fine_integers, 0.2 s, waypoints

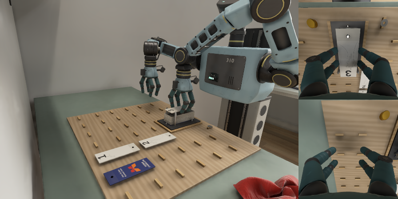R 345 -256 101, 0 0 -100, -2 100 0, 56, tips 19 -36 131, 19 36 131, -19 36 131, -19 -35 131. L 322 -36 83, 0 0 -100, 0 100 0, 44, tips 19 30 131, 19 -31 131, -19 -30 131, -19 30 131. Base. Camera 837 515 357, -51 -80 -31, -85 53 3
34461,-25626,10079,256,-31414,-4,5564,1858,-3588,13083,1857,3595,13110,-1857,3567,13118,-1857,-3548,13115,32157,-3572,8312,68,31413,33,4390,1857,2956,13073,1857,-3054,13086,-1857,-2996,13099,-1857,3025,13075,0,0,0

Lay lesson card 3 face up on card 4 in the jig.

34467,-25628,10077,256,-31413,-15,5604,1858,-3548,13086,1857,3626,13112,-1857,3598,13120,-1857,-3577,13117,32149,-3569,7266,66,31414,38,2899,1857,2656,12973,1857,-2454,12986,-1857,-2396,12999,-1857,2525,12975,-2,1,-3
